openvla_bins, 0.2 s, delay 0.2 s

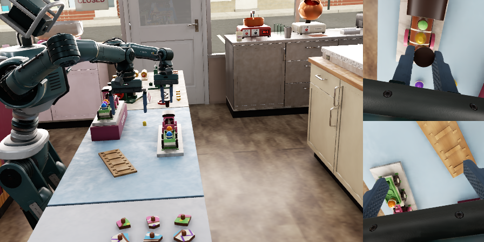R -198 -41 1543, 5 95 32, -100 6 -2, 110. L -66 -96 1880, 4 99 12, -100 3 5, 26. Base. Camera 1508, -5 -95 -32

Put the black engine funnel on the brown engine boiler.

128 128 128 128 128 128 254 128 129 129 128 128 128 54 128 128 128
